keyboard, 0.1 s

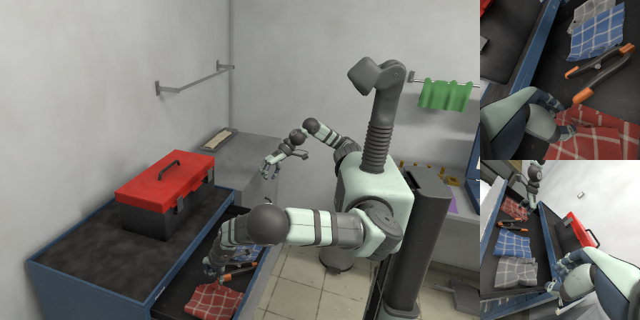R 135 657 1194, -18 98 -9, -88 -20 -42, 22, tips 13 22 104, 18 57 105, 3 56 105, -11 57 103. L -62 823 796, 8 99 -13, 55 -15 -82, 20, tips 12 -17 105, 13 -62 105, 5 -36 62, -9 -34 55. Base. Camera 1734, 1 44 90, 100 -2 0

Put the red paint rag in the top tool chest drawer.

R> x1 L> s1 k1 e4
